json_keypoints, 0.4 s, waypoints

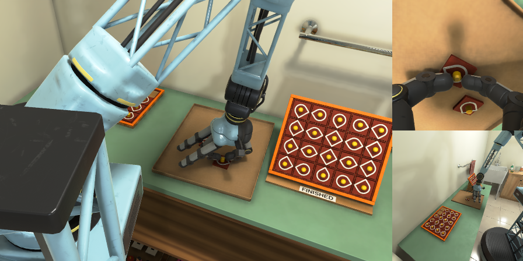R 491 -285 21, 11 12 -99, -22 97 9, 11, tips 0 -19 158, 30 124 157, 0 16 160, -30 125 157. Camera -282 -245 772, 76 4 -64, 9 -100 4
{"arm": {"points": [477.1, -299.3, 139.4, 494.3, -300.1, 19.7, 487.5, -270.0, 22.5], "thumb": [0.0, -18.7, 158.1], "index": [30.3, 124.3, 157.3], "middle": [0.0, 15.6, 160.4], "ring": [-30.3, 124.7, 157.0]}}

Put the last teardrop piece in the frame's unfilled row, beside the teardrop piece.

{"arm": {"points": [477.6, -299.7, 137.7, 493.9, -296.8, 18.3, 488.9, -274.3, 20.4], "thumb": [0.0, -16.1, 157.5], "index": [30.3, 120.3, 160.3], "middle": [0.0, 10.0, 158.7], "ring": [-30.3, 120.7, 160.0]}}
